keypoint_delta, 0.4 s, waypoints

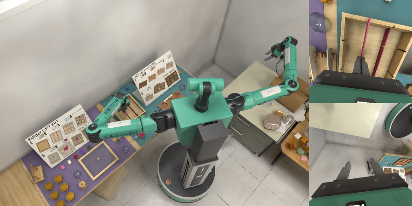R 872 1348 1290, -42 89 18, -40 0 -92, 62. L -287 1571 933, -3 100 4, 78 0 63, 2. Base. Camera 1630, -2 84 54, 100 2 0

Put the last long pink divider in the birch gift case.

R500500500500500501500501501 L500505501497500496504500501 B500500500
